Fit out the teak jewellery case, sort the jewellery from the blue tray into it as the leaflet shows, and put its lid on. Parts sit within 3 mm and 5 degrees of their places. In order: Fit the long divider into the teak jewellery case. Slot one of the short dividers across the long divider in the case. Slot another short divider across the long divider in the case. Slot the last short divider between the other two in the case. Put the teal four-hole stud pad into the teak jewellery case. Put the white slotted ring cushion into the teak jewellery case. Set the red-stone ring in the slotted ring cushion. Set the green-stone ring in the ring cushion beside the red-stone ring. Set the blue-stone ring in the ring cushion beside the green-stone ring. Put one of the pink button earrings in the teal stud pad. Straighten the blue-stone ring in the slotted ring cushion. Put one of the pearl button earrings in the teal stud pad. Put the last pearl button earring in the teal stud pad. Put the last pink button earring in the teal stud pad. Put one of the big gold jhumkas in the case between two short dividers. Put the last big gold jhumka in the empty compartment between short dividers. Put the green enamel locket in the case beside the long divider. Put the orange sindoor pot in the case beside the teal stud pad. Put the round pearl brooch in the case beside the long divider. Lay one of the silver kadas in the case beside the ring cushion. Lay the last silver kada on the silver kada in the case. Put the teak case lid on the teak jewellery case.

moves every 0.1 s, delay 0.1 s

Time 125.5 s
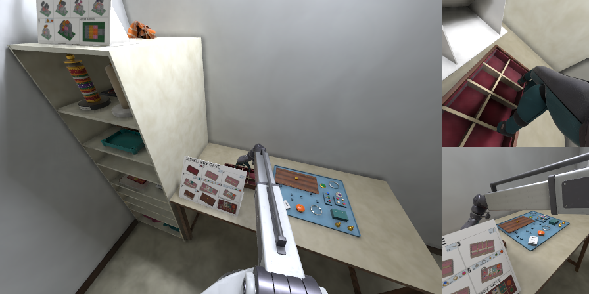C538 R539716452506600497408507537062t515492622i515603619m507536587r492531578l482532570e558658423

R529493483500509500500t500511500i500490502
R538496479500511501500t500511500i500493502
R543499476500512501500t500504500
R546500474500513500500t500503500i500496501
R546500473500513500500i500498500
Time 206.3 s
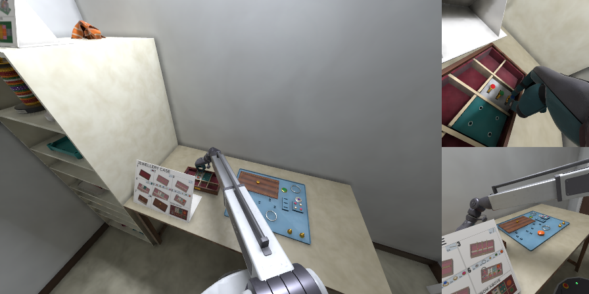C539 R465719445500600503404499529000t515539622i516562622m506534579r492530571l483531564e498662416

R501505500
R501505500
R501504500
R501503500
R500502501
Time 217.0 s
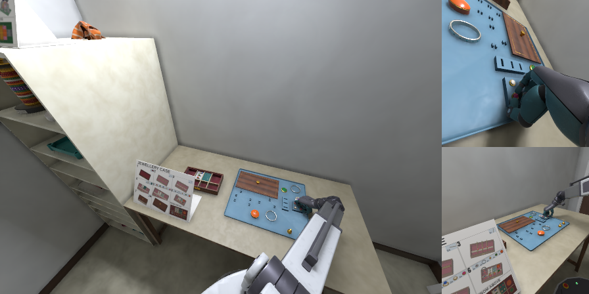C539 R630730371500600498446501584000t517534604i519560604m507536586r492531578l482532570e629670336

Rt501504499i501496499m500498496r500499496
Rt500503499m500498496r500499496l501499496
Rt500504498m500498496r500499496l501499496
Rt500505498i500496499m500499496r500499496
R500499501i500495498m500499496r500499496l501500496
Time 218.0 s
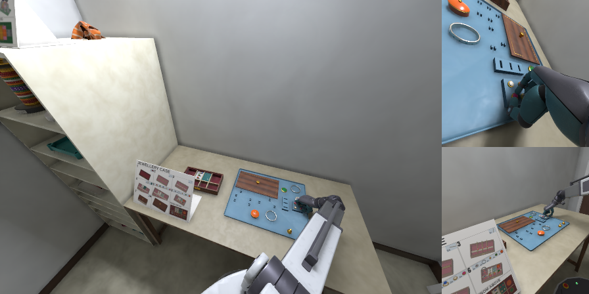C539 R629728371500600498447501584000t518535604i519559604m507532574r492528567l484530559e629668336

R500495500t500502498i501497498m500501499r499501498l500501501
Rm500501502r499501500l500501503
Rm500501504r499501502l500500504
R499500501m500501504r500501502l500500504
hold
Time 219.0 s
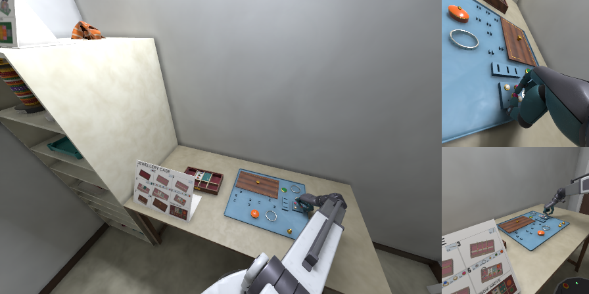C539 R629724371500600498446501584000t518536604i519559604m507533577r492530569l483531562e629664336

R469476514
R457485520500501500500
R452493522
R450499522
R449500522501501501500m500500498r500500498l501501500
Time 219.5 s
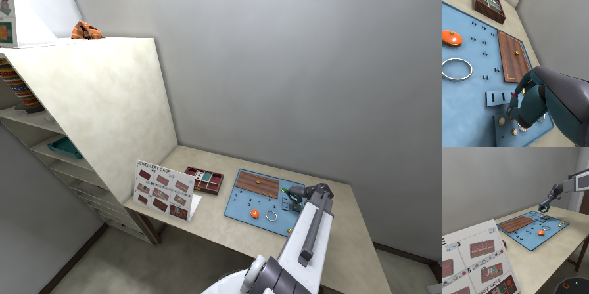C539 R610714380501600498447502585000t518536604i519559604m507533578r491530570l483531562e614655341

R450500522t500503498i501496498m500500497r500500497l501500499
R450500523i501495497m500499496r500499496l501500498
R450500523t500504498m500499496r500499496l501500497
R450500523501501501500m500499496r500500496
R450501523r500500496l501500498
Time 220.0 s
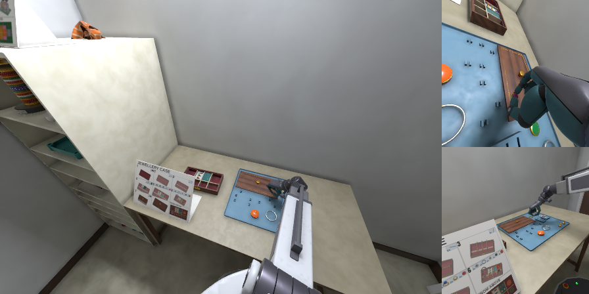C539 R583714392500600498448502585000t518536604i520559604m507532574r492529567l483531559e591655350

R450501523m500500497r500500496
R450500523
R449500523501501500500
R450500522
R450500523501501501500
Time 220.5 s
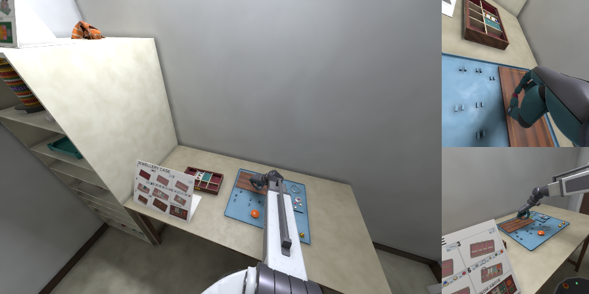C539 R557714404501600499449501586000t518536604i520559604m507532570r492529565l483531557e569655359

R451500523
R450500523
R450501523500501501500
R450501523
R450500523
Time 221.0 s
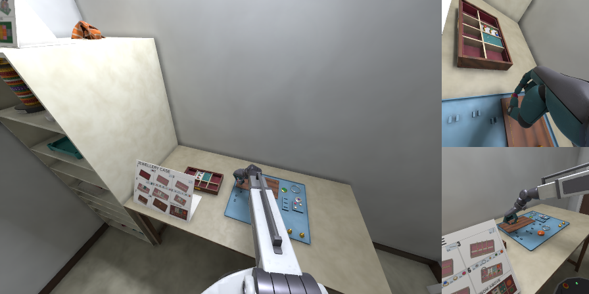C539 R530714416500600499451501587000t518536604i520559604m507532570r492529565l483531557e547655370

R451500523501501501500
R451500523
R450500523
R450500523
R450500523501501500500
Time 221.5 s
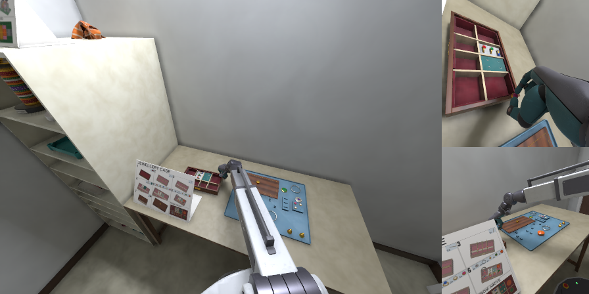C539 R504714428500600499452501587000t518536604i520559604m507532570r492529565l483531557e525656381

R450500523
R451501522
R458506519
R470514514500501501500
R483517508
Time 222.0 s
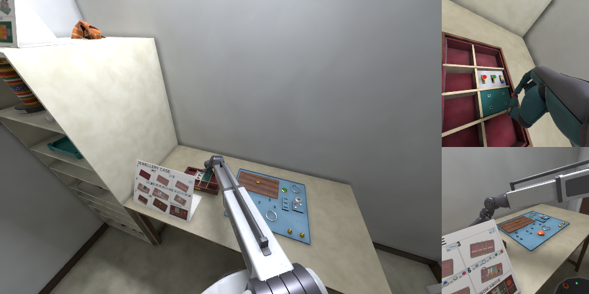C539 R479715439500600499452501588000t518536604i520559604m507532570r492529565l483531557e503657393

R492514504
R498507502
hold
hold
R501500500
hold
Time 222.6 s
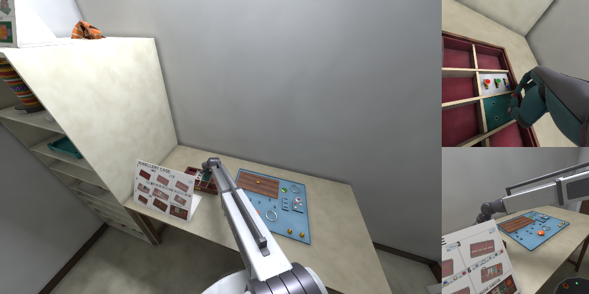C539 R475720441500600499453500588000t518536604i520559604m507532570r492529565l483531557e498662395

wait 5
R502500500
hold
hold
hold
R500502501
R500504500
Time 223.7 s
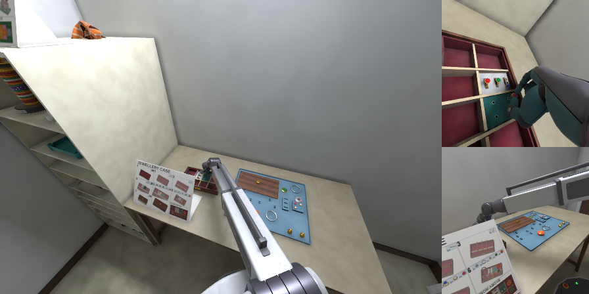C539 R476720441500600500453500588000t518536604i520559604m507532570r492529565l483531557e499663395

R500505500
R500505500
R501504500
R501502500
R501502500
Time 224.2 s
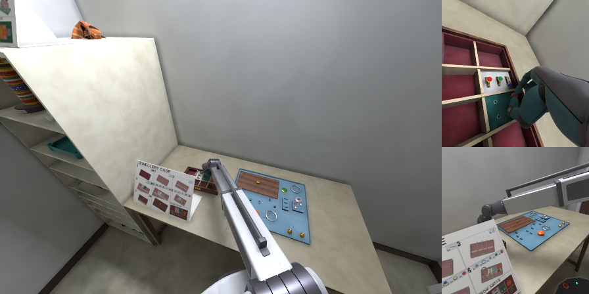C539 R476723441500600499453500588000t518536604i520559604m507532570r492529565l483531557e498665395

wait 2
R501500501
hold
R500501501
R499501501
R499500500
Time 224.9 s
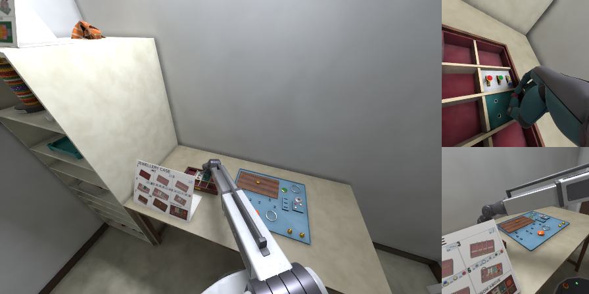C539 R476724441500600499453500588000t518536604i520559604m507532570r492529565l483531557e498665395

R500500499
R501500499
R502500500
R502501501
R501501502
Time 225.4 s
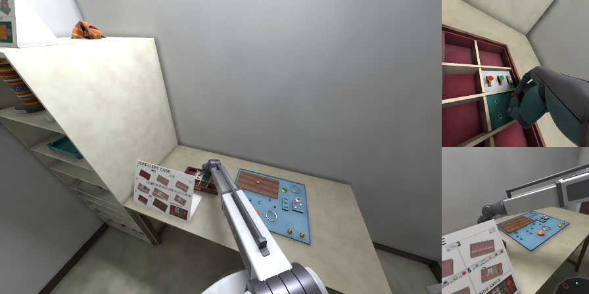C539 R476724440500600500453500588000t518536604i520559604m507532570r492529565l483531557e498665395

hold
R500500501
R499500500
R500501500
Rt501504497m500500499l501500500
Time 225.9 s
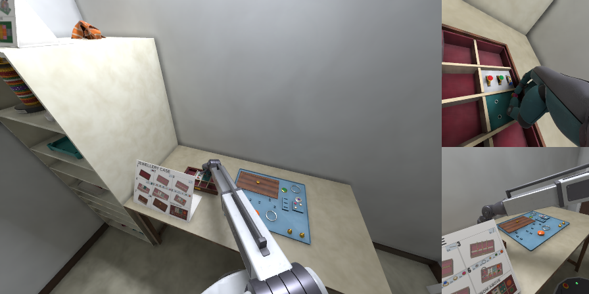C539 R476724441500600499453500588000t518536604i520559604m507532570r492529565l483531557e498666395

R501501500
R501501500
hold
hold
Rt500504498i500496498l500501500
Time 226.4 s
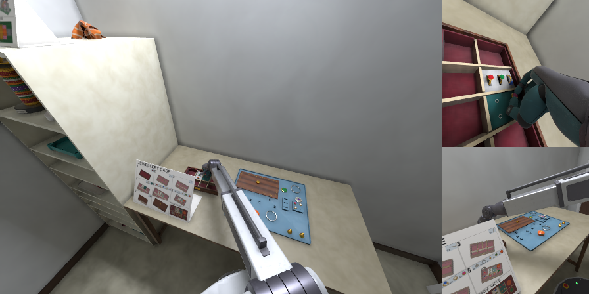C539 R476725440500600500453500588000t519536604i520559604m507532570r492529564l483530557e498666395

Rt500501499i500498499r500500499l500501500
Rt500499500i500501500r500500501l500500501
Rr500500501l500499500
Ri500501500
Rt500498500i500502501m500501506r500500503l500500502
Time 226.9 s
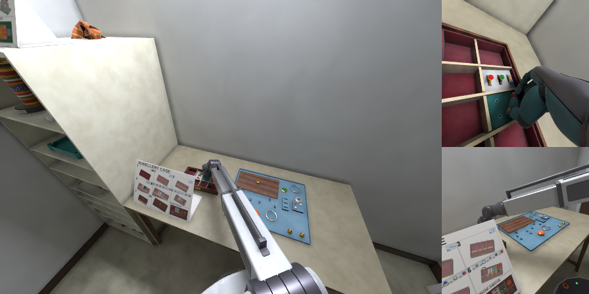C539 R476725440500600500453500588000t519535604i519559604m507532570r492529564l482531557e498666395

Rt499499500i499502501m500501511r499501506l500501508
Rm499502512l501500508
Rm499503510r499501508l500501509
Rm500501503r500501507l500501505
Rm500501503r500501504l500502504
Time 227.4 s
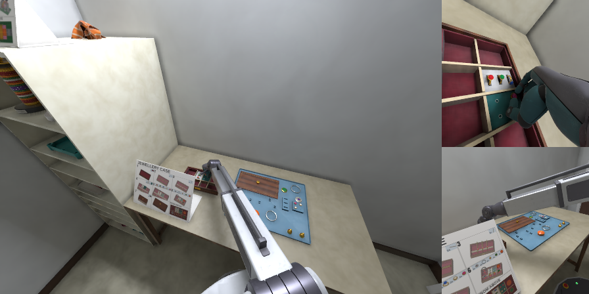C539 R476725440500600500453500588000t518534604i518562605m506534582r491530572l482530564e498666395

Rm500501503r500501503l500501502
R500499501l500501503
R500496501m500501503
R501489500
R501483500l500500501
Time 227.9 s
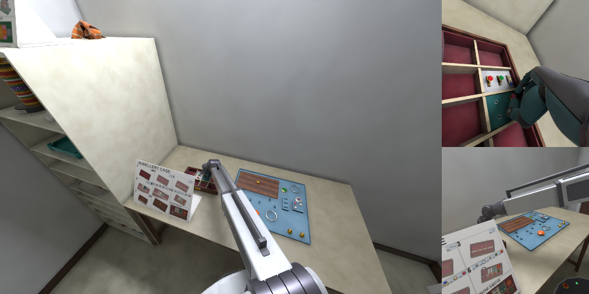C539 R476724441500600500453500588000t518534604i518562605m506536586r491531578l482532569e498666395

R501481500l500500501
R501483501
R501489501
R500496500
R500499500
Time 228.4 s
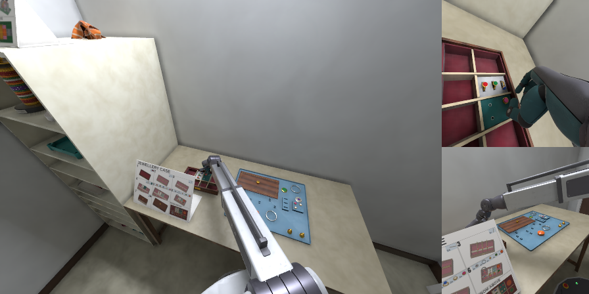C539 R476715441500600500453500588000t518534604i518562605m507536587r491531578l482532570e499658395

hold
hold
Rt500498502i499503504
Rt500489509i497514512
Rt500474517i497530515
Rt498464516i497534510
